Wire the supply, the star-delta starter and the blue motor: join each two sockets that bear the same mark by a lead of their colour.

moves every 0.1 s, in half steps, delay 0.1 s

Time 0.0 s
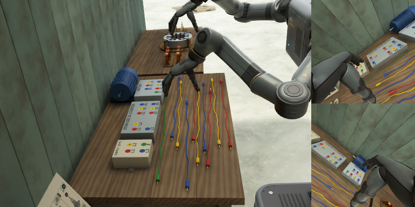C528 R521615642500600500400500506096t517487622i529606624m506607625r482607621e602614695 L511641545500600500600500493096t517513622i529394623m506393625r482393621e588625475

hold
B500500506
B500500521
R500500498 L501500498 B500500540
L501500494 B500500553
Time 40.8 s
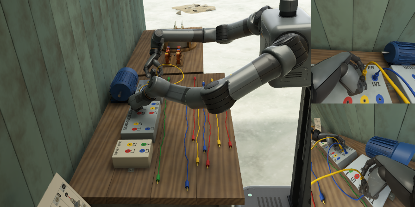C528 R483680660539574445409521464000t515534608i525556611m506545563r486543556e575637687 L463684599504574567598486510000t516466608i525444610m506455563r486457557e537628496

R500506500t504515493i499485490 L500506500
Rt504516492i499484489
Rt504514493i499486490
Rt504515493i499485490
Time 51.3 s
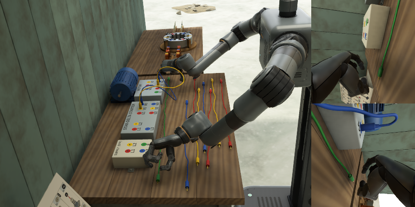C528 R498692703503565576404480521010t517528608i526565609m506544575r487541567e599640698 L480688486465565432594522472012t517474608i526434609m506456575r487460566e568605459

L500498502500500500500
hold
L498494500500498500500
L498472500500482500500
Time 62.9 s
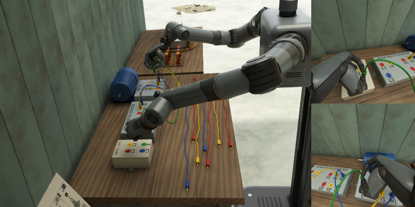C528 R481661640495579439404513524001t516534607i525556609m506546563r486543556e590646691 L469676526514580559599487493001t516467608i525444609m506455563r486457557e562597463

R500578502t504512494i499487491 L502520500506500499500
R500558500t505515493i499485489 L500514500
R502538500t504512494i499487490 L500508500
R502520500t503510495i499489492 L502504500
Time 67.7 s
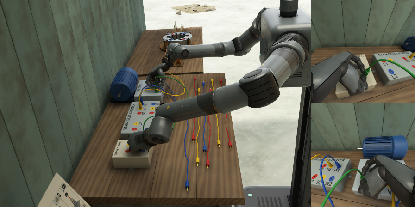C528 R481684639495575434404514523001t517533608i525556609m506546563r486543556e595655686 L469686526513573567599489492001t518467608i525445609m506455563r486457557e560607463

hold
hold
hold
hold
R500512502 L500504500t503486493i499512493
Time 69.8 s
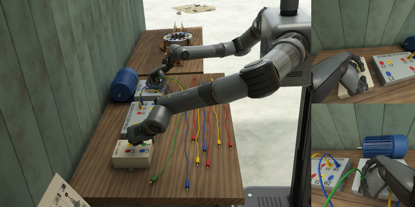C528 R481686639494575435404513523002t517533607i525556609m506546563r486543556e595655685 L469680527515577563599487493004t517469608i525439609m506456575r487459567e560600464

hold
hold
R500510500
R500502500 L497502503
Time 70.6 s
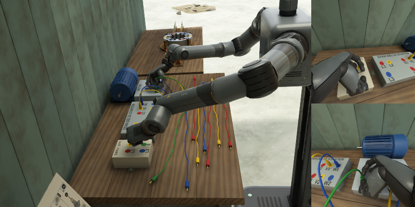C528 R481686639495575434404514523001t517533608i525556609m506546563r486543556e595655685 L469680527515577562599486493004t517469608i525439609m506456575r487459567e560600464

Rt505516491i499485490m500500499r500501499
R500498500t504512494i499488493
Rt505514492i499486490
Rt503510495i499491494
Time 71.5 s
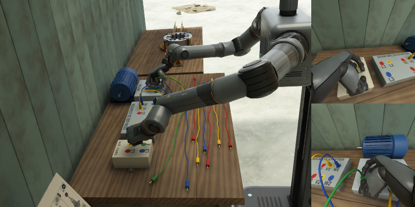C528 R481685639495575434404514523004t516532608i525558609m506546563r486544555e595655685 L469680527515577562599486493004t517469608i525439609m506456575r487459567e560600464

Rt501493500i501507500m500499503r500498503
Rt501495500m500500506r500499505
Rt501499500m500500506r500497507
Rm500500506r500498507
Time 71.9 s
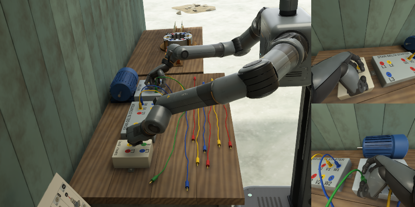C528 R481685639495575434404514523012t517526607i526564609m506545567r487542559e595655685 L469680527515577562599486493004t517469608i525439609m506456575r487459567e560600464

Rm500499505r500499506
R502502501m500499505r500500504
L500500502
R500502500
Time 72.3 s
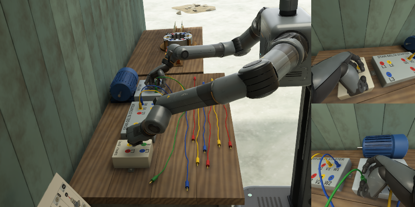C528 R481686639495575434404514523011t517528608i526565609m506544573r487540566e595655685 L469680527515577562599486493004t517469608i525439609m506456575r487459567e560600464

Rm500500501
hold
hold
L498502500t500502500i500498500
L497502503t500504500i501496500
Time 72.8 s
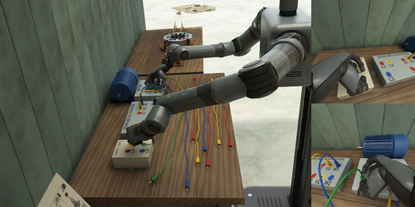C528 R481686639495575434404514523010t517528608i526565609m506544575r487540566e595655685 L469680527515577562599486493004t517469608i525439609m506456575r487459567e560600464

L497498503
L498486500
L503436495
L507388488
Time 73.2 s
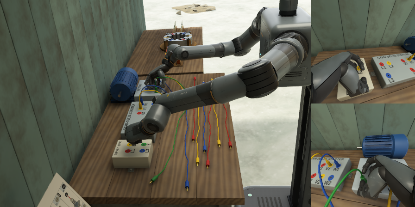C528 R481686639495575434404514523010t517528608i526565609m506544575r487540566e595655685 L468678527516577562599486493010t517472608i526435609m506456575r487459567e560600464

L514384470
L518412453
L518448436
L519478430
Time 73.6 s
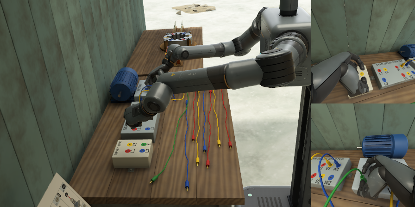C528 R481686639496575434404514523010t517528608i526565609m506544575r487540566e595655685 L471656519515577562599487493010t517472608i526435609m506456575r487459567e569592460

L516494445
L511498467
L505500486
hold
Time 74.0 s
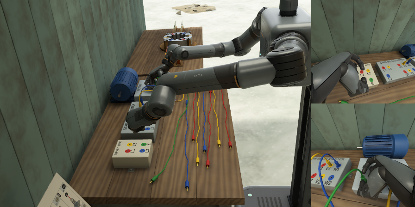C528 R481686639496575434404514523010t517528608i526565609m506544575r487540566e595655685 L474654509515577562599486493010t517472608i526435609m506456575r487459567e575590458

hold
hold
L500500500
L502500500
L503498497
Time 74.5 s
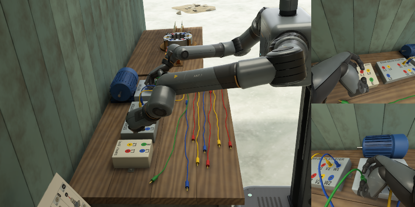C528 R481686639496575434404514523010t517528608i526565609m506544575r487540566e595655685 L474654509515577562599486493010t517472608i526435609m506456575r487459567e575590458

hold
hold
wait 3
L502498500491502506500
L501498498480504511500
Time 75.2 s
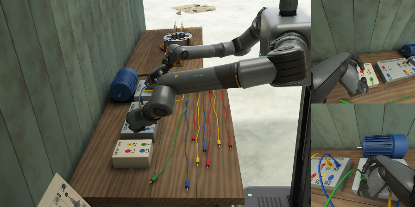C528 R481686639495575434404514523010t517528608i526565609m506544575r487540566e595655685 L475654508515577562599487493010t517472608i526435609m506456575r487459567e576589457

L504498493467508518500
L506496488456512525500
L509496484453514525500
L508498480453512525500
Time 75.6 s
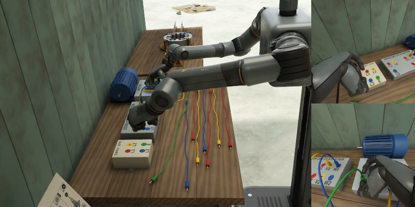C528 R481686639496575434404514523010t517528608i526565609m506544575r487540566e595655685 L475654506507590542599498489010t517472608i526435609m506456575r487459567e579588457

L509500475451512528500
L510500471451514528500
L511508467451514528500
L509522467451514528500
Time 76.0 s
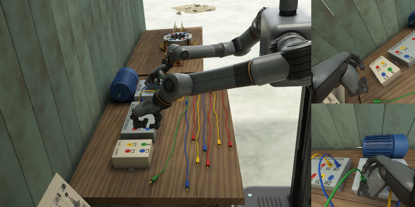C528 R481686639496575434404514523010t517528608i526565609m506544575r487540566e595655685 L476654499489599507597512477010t517472608i526435609m506456575r487459567e585586456

L508542473454512525500
L509560477456512523500
L508578482456512523500
L505592485456512525500
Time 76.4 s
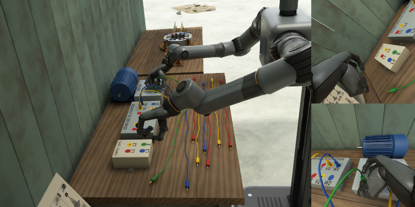C528 R481686639496575434404514523010t517528608i526565609m506544575r487540566e595655685 L478662492470592475591520463010t517472608i526435609m506456575r487459567e587588455

L506598488456514525500
L505590495456514525500
L504568499466510520500e464552506
L502542501480506513500
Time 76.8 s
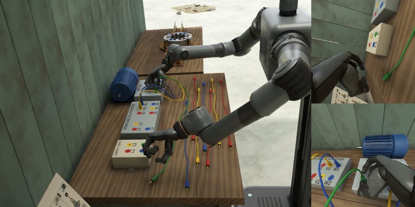C528 R481686639496575434404514523010t517528608i526565609m506544575r487540566e595655685 L478682489451572451583522448010t517472608i526435609m506456575r487459567e580600454

L500520502491504504500
R500500500
L502500500500500500500
hold
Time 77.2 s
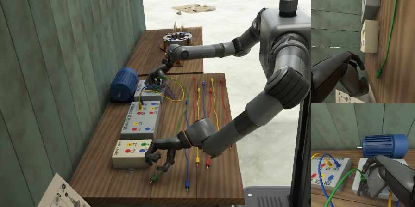C528 R481686639495575434404514523010t517528608i526565609m506544575r487540566e595656685 L478688489446564446580521444010t517472608i526435609m506456575r487459567e577604455

hold
hold
L499500502
hold
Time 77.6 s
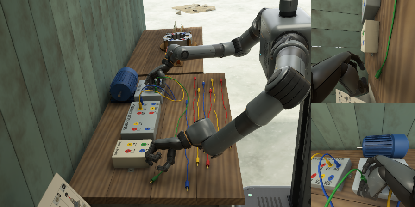C528 R481686639495575434404514523010t517528608i526565609m506544575r487540566e595656685 L479688488445564446580521444010t517472608i526435609m506456575r487459567e577604455

hold
L498502499500496500500
L495508497500490500500
L493516497500484500500
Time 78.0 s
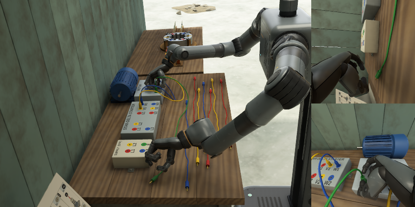C528 R481686639495575434404514523010t517528608i526565609m506544575r487540566e595656685 L478688488446564446581521445010t517472608i526435609m506456575r487459567e576605455

L493522497500482500500
L493530497500482500500
L495536497498486500500
L498536499498492500500
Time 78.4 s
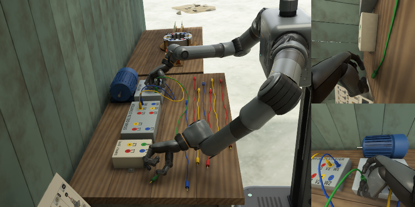C528 R481686639495575434404514523010t517528608i526565609m506544575r487540566e595656685 L477693488453565439587521456010t517472608i526435609m506456575r487459567e572610457

L500532500
L502526500
L502520500
hold
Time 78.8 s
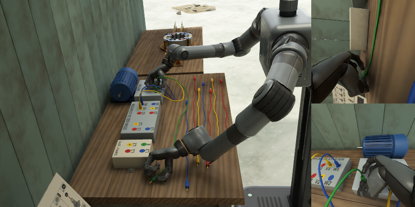C528 R481686639495575434404514523010t517528608i526565609m506544575r487540566e595656685 L477700487456564437589521459010t517472608i526435609m506456575r487459567e569616459

L500504500
hold
L500504500
Lt501497500i500503500
L500500500t501495500i500505500
L500498500
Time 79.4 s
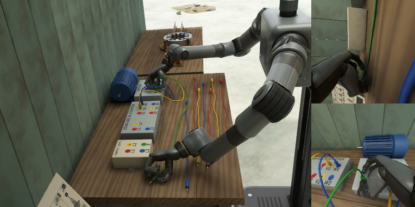C528 R481686639496575434404514523010t517528608i526565609m506544575r487540566e595656685 L477701487455564437589521459009t517471607i526436609m506456575r487459567e569617459

R500500500 Li499505500
Li500505500
Li500505500
Lt500502500i500501500
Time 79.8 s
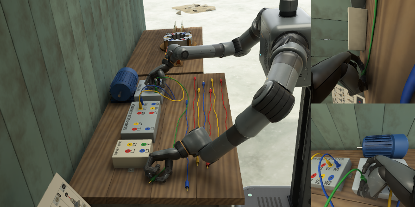C528 R481686639495575434404514523010t517528608i526565609m506544575r487540566e595656685 L477700487456564437589521459002t517468607i525442609m506456575r487459567e569616459

Lt500499499i500502498m500500499r500500499
L501500498t501495497i500505496m500500497r500500497
Lt501492497i499507496
Lt501496498i500504498m500500497r500500497
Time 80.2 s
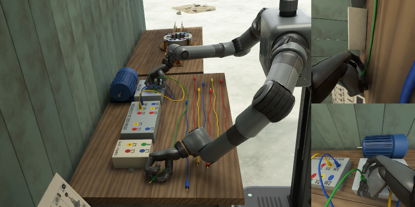C528 R481686639496575434404514523010t517528608i526565609m506544575r487540566e595656685 L477700487456564437589521459001t517468606i525443608m506456573r487459565e569616459

Lt500497500i500503499m500500497r500500497
Lm500500497
L499500502m500500497r500500497
Li500504498m500500497r500500497
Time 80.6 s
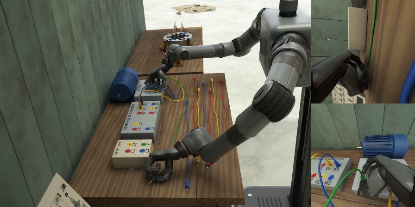C528 R481686639496575434404514523010t517528608i526565609m506544575r487540566e595656685 L477700487456564437589521459001t517467607i525443609m506456569r487459561e569616459

L499498502
Lm500500497r500499498
hold
hold
hold
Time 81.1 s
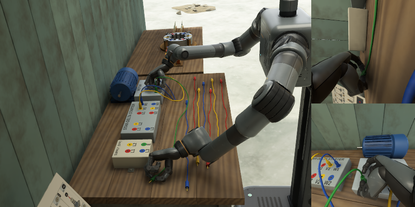C528 R481686639496575434404514523010t517528608i526565609m506544575r487540566e595656685 L477700488456564437589521459001t517467607i525443609m506456565r487458558e569616459

L500492500503500497500
L500480500507498496500t501494498i499507497m500500501
L497462503519496492500t502490496i499510495m500499500
L496444507530494487500t502489496i499511494m500499499r500499499
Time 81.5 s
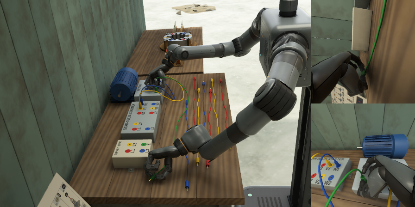C528 R481686639496575434404514523010t517528608i526565609m506544575r487540566e595656685 L477698488458568440590521461001t517467607i525444609m506456565r487458558e570614458

L493426516537494483500t503488495i499512493
L491416525541494482500t503489495i499511493
L491418533543494482500t503487494i499513491m500500499
L489424540543494482500t503490496i499511493r500500499
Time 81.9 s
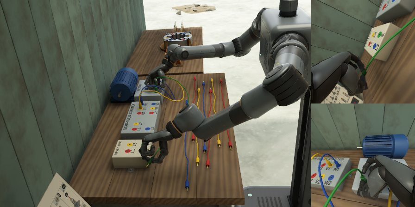C528 R481686639496575434404514523010t517528608i526565609m506544575r487540566e595656685 L476682492470587461594519470000t516466607i525444610m506455564r486457557e575602456

L487440548543492482500
L484458555543492480500e484476510
L485476559543492480500t503490495e474490512
L485490559543492482500t503488495i499512492e476498510
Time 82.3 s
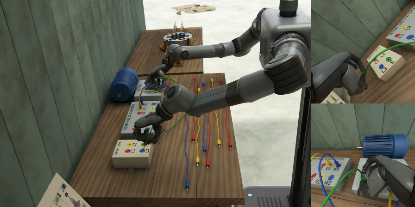C528 R481686639496575434404514523010t517528608i526565609m506544575r487540566e595656685 L473670505485598490597513480000t517466607i525444610m506455564r486458556e576595457

L486500557543494482500t503489495e474504510
L486500555543494482500i499511493
L487502548543492480500t503490495
L489504542541492480500
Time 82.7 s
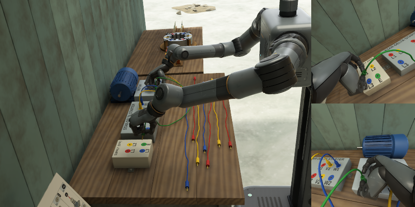C528 R481686639496575434404514523010t517528608i526565609m506544575r487540566e595656685 L471670518500598522599503488000t517466607i525444610m506455564r486458556e570596459

L491512531541494482500
L493520522541494482500
L495528514539492483500
L496534507533494484500
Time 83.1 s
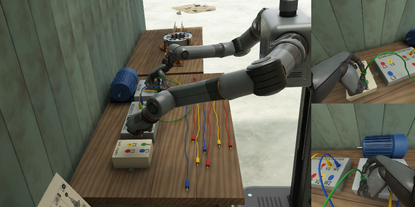C528 R481686639495575434404514523010t517528608i526565609m506544575r487540566e595656685 L469673526511585551599492492000t517466607i525444610m506455564r486458556e565598461

L499532502522496491500
L500526502509498496500
L500518500
L500512500
